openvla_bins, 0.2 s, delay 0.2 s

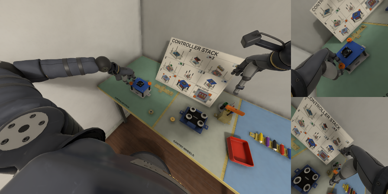R 356 -62 381, 0 60 80, 45 -71 53, 96, tips 15 -12 123, 21 106 124, 4 106 125, -13 107 122, -28 104 102. L -100 -98 651, 6 55 83, -77 56 -31, 7, tips 13 -32 123, 18 -63 125, 7 -44 70, -10 -40 62, -21 -39 56. Head 27 53. Camera 1361, 0 -60 -80

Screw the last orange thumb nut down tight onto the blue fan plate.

128 128 128 128 128 128 255 128 128 128 128 128 128 128 128 128 128 128 128 128 128 128 128 127 129 128 148 155 0 128 126 127 128 129 127 128 128 127 128 128 127 128 128 127 128 128
